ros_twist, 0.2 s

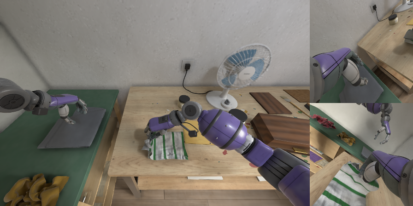R 382 10 240, -1 25 -97, -3 97 26, 0, tips 15 47 121, 18 58 125, 3 54 124, -12 52 122. L 419 324 345, 0 -1 -100, -96 29 0, 43, tips 15 -18 124, 21 -76 126, 4 -77 126, -13 -76 122. Base. Head 0 43. Camera 101 0 721, 73 0 -68, 0 -100 0

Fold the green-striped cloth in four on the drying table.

right_twist: {linear: {x: 0.003, y: -0.072, z: 0.014}, angular: {x: 0.22, y: -0.02, z: -0.04}}
right_gripper: {position: 0.000}
right_thumb: {thumb_x: 0.000, thumb_y: 0.000, thumb_z: 0.000}
right_index: {index_x: 0.000, index_y: 0.000, index_z: 0.000}
right_middle: {middle_x: 0.000, middle_y: 0.000, middle_z: 0.000}
right_ring: {ring_x: 0.000, ring_y: 0.000, ring_z: 0.000}
left_twist: {linear: {x: 0.000, y: 0.000, z: 0.000}, angular: {x: 0.00, y: 0.00, z: 0.00}}
left_gripper: {position: 0.044}
left_thumb: {thumb_x: 0.000, thumb_y: 0.000, thumb_z: 0.000}
left_index: {index_x: 0.000, index_y: 0.000, index_z: 0.000}
left_middle: {middle_x: 0.000, middle_y: 0.000, middle_z: 0.000}
left_ring: {ring_x: 0.000, ring_y: 0.000, ring_z: 0.000}
cmd_vel: {linear: {x: 0.000, y: 0.000}, angular: {z: 0.00}}
head: {pan: 0.00, tilt: 0.00}
